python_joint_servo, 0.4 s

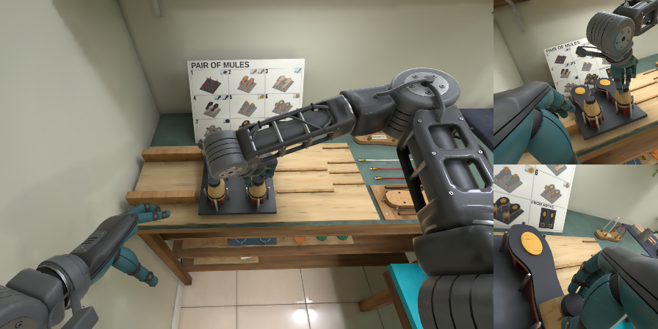R joints 106 58 -113 118 75 -112 150, 447 -344 1018, 0 -3 -100, -7 -100 3, 32, tips 15 23 124, 24 70 125, 6 71 125, -10 43 56. L joints 36 7 -28 120 50 -93 19, 437 -51 1107, -14 -39 -91, -70 69 -18, 96, tips 15 12 123, 21 -106 124, 4 -106 125, -13 -107 122. Torso joints 363. Head -46 50. Camera 213 -56 1523, 44 -46 -77, -72 -69 0
right.servo_j([1.854, 1.018, -1.967, 2.068, 1.302, -1.961, 2.622])
right.gripper.move(0.032)
right.move_thumb(0.015, 0.023, 0.124)
right.move_index(0.024, 0.070, 0.125)
right.move_middle(0.006, 0.071, 0.125)
right.move_ring(-0.010, 0.043, 0.056)
left.servo_j([0.624, 0.124, -0.493, 2.098, 0.870, -1.622, 0.339])
left.gripper.move(0.096)
left.move_thumb(0.015, 0.012, 0.123)
left.move_index(0.021, -0.106, 0.124)
left.move_middle(0.004, -0.106, 0.125)
left.move_ring(-0.013, -0.107, 0.122)
torso.move(0.363)
head.move(-0.810, 0.877)

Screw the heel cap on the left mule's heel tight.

right.servo_j([1.955, 1.293, -2.052, 2.342, 0.921, -1.622, 1.883])
right.gripper.move(0.043)
right.move_thumb(0.015, 0.018, 0.124)
right.move_index(0.024, 0.075, 0.125)
right.move_middle(0.007, 0.076, 0.126)
right.move_ring(-0.010, 0.041, 0.064)
left.servo_j([0.628, 0.123, -0.492, 2.097, 0.871, -1.625, 0.340])
torso.move(0.362)
head.move(-0.808, 0.878)
